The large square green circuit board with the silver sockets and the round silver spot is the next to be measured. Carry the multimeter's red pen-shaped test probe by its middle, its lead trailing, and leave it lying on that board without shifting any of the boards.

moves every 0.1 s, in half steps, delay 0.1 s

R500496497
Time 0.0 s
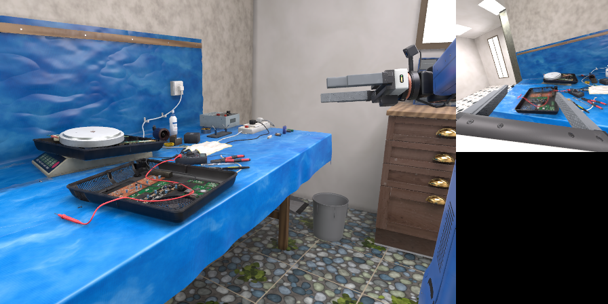C514 R567516465401507515517534593128

R495498496504500498500
R486500495508500496500
R469504491516500492500
R450510487526498485500
R432516484536496479500
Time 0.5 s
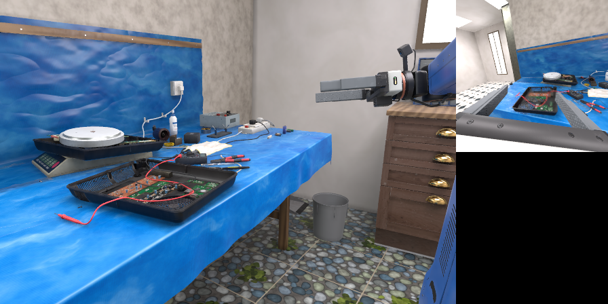C514 R560518464402511515518521596128

R422518483541496476490
R416520481544494475500
R415520480544492475492
R416520481544490475500
R418520483544490475491
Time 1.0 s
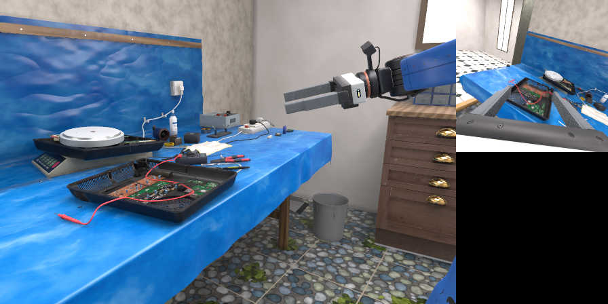C514 R537524459405526516510478597110

R418520483542490474500
R419520481542488474500
R421518482541486476492
R419520484539484475500
R417520484541482473492
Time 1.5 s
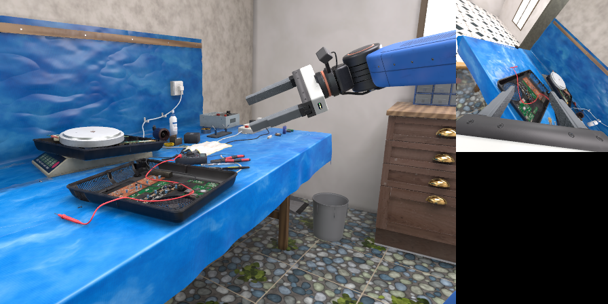C514 R514531455411542518490443581093

R415520483541480473500
R416522481539478475491
R418522483538476476500
R417522484537476475492
R415522483537476475500
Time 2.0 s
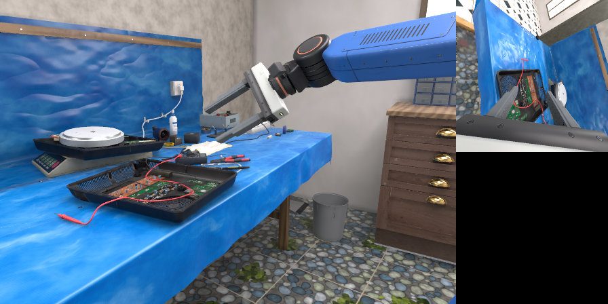C514 R491538451419556518459424551068

R416524481537474475492
R418522483534472475500
R417524484532470474491
R417524484532470474500
R418526485531468476492
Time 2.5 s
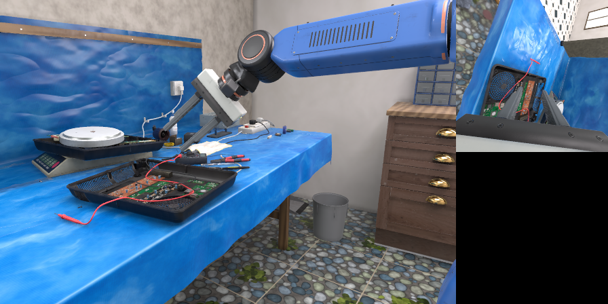C514 R468545446430569518432427511051

R419526484529468475500
R419526484528468476497
R419526484528466476500
R420528487527464475500
R418530485524464475500
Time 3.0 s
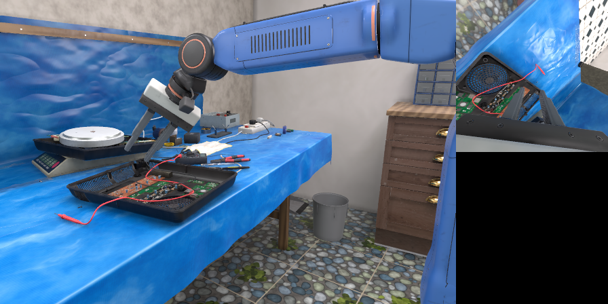C514 R446554443442579518420448470040

R420532487524462475500
R421534488523462477500
R423538489521462476500
R426540489521460476500
R429542491520460477500
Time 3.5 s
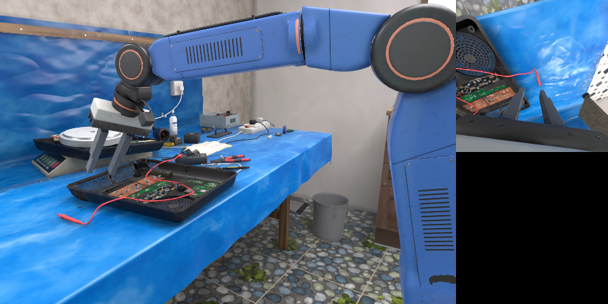C514 R424565439455588517429477433040

R433546492517460478500
R442548496513464480500
R457544500511470483500
R474534501508478489500
R487522500505486494500
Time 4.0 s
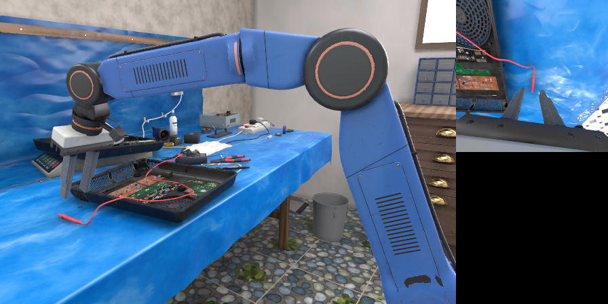C514 R411577439467593516451497413040

R496510502502492497500
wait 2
R501494498
hold
R501496498
hold
R502492497
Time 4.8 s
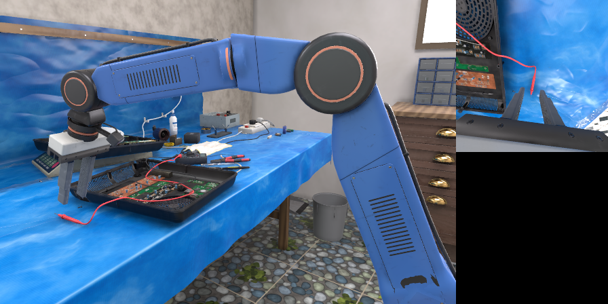C514 R410579439467593515454499411040

hold
hold
hold
R493508502500500500493
R486522505500500500482
R481540508
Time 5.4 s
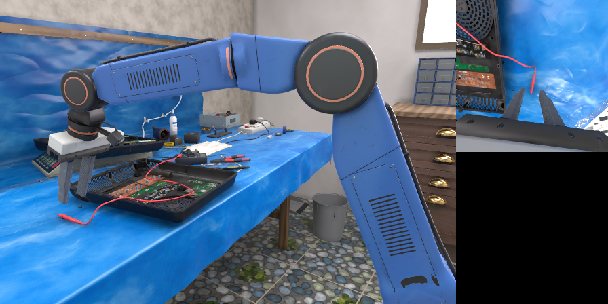C514 R409581439467593515454499411040

R477548510500502500500
R478548509
R485536506
R492520504
R496510502
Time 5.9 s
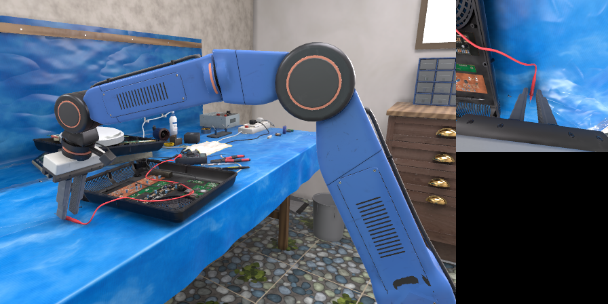C514 R404593442468593516453499412022

R500500500
hold
R501496498500500500478
hold
hold
hold
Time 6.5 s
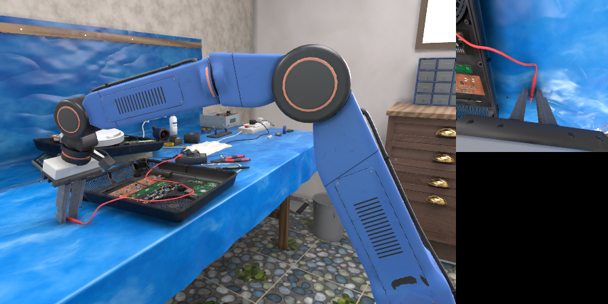C514 R403594442468593516453499412011

hold
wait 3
R500486500
R501474498
R503456500
R504440501
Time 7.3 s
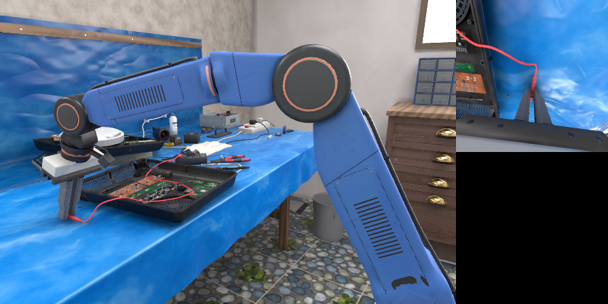C514 R403590442468593516453499412010

R506434502
R508436503
R508450503
R506468502
R504484501
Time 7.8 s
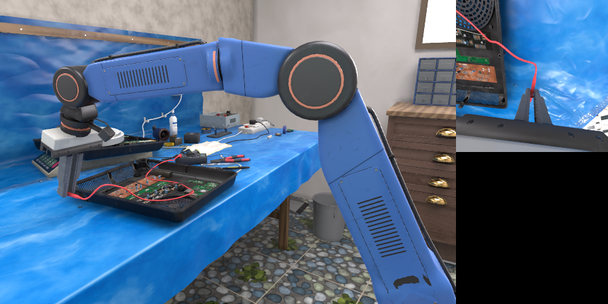C514 R405576443468593515453498412010

hold
hold
hold
R503488500498506499500
R509476502496514499500
R516458505490524500500
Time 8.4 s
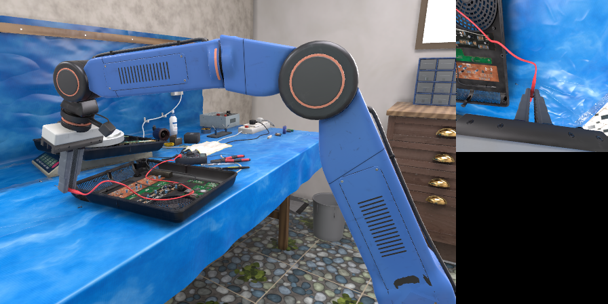C514 R405574443469594516450498413010

R523442510484534501500
R529434515483544502500
R534432518484548505500
R539432522484548508500
R543436525484548511500
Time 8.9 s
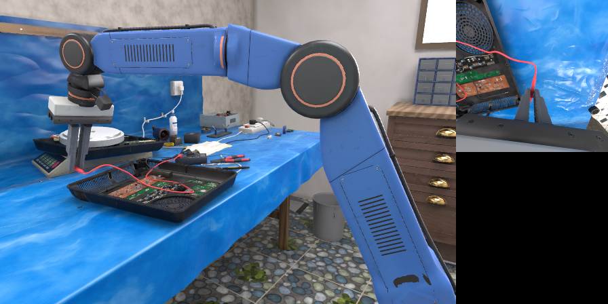C514 R411560446472595513425487435010

R548440526486548512500
R550444530487548510500
R554450531488548509500
R557456534488550506500
R561460536488550506500
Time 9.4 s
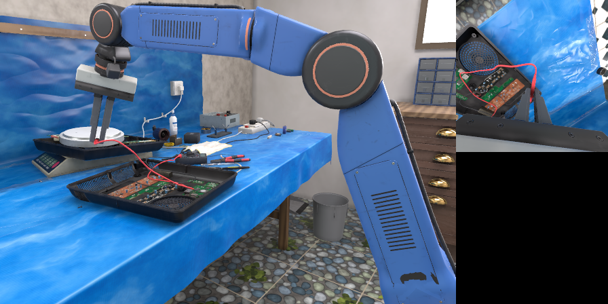C514 R426545456469594514406472481010

R564468538488550506500
R567474538488550506500
R568480539488550506500
R567490541488550506500
R568494539490548507500
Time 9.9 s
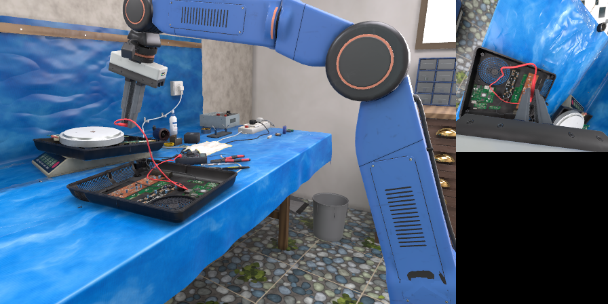C514 R443538467471594517411467530010

R568504539490548507500
R568510539490550507500
R564522538490550507500
R562528537490550507500
R560536533489550504500
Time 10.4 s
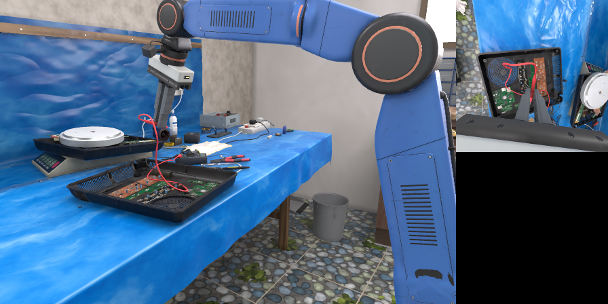C514 R461542478473594520437467570010

R557544528486548499500
R550548523483548492500
R543550520482546487500
R539550515482544481500
R536552509481542478500
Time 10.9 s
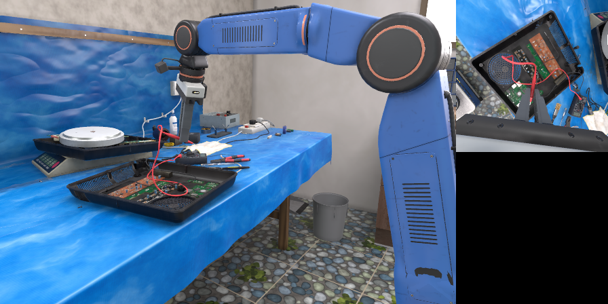C514 R474556486486598516474481595010

R532552507482542474500
R529552505485542474500
R525554504487542475500
R523556503491542476500
R516564502496538479500
